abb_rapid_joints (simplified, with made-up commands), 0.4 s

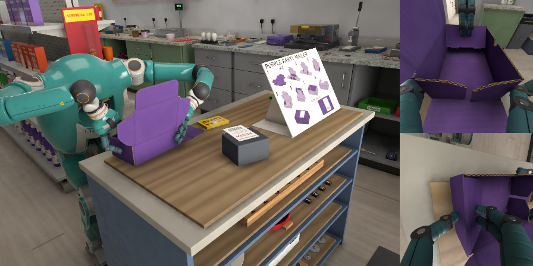R joints 111 66 -62 100 110 -78 -35, 523 -81 69, -5 43 -90, -8 90 43, 28, tips 0 -22 145, 12 24 146, -12 24 147. L joints 80 79 -48 108 132 -49 31, 508 101 47, 3 -86 -52, -100 -4 1, 126, tips 0 82 142, 12 -80 143, -12 -78 144. Torso joints 316. Base. Camera 1403 -489 513, -69 59 -41, 67 74 -5
T_ROB_R: MoveAbsJ [110.9,66.0,-62.4,100.3,109.8,-77.8,-35.3], v10, fine, tool0;
T_ROB_R: g_MoveTo 28.4;
T_ROB_R: Set_thumb [0.0,-21.6,145.2];
T_ROB_R: Set_index [11.5,23.7,146.3];
T_ROB_R: Set_middle [-11.5,24.0,146.6];
T_ROB_L: MoveAbsJ [80.1,78.9,-47.6,108.1,131.5,-48.9,31.3], v10, fine, tool0;
T_ROB_L: g_MoveTo 126.1;
T_ROB_L: Set_thumb [0.0,81.9,141.8];
T_ROB_L: Set_index [11.5,-80.2,143.2];
T_ROB_L: Set_middle [-11.5,-78.4,144.1];
Set_torso [315.6];
Set_base [0.0,0.0,0.0];

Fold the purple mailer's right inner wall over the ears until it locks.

T_ROB_R: MoveAbsJ [116.4,59.4,-68.0,99.0,102.4,-85.6,-28.1], v80, fine, tool0;
T_ROB_R: g_MoveTo 10.8;
T_ROB_R: Set_thumb [0.0,-16.1,143.3];
T_ROB_R: Set_index [11.5,19.7,145.3];
T_ROB_R: Set_middle [-11.5,20.0,145.5];
T_ROB_L: MoveAbsJ [79.8,78.5,-47.9,107.9,131.3,-48.6,31.0], v10, fine, tool0;
T_ROB_L: g_MoveTo 117.9;
T_ROB_L: Set_thumb [0.0,63.6,148.6];
T_ROB_L: Set_index [11.5,-65.1,149.2];
T_ROB_L: Set_middle [-11.5,-65.0,149.2];
Set_torso [318.0];
